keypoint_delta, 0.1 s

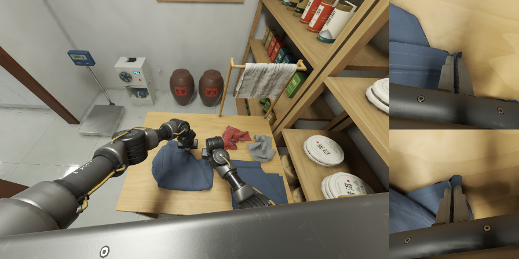R 93 801 341, -1 100 3, 99 1 -10, 2. L -38 797 424, 1 98 21, 100 0 -4, 4. Base. Head -6 54. Camera 1626, 0 81 58, 100 0 0

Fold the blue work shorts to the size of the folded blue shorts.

R498471495506499514497499512 L488467497497499505506500502 B500500500
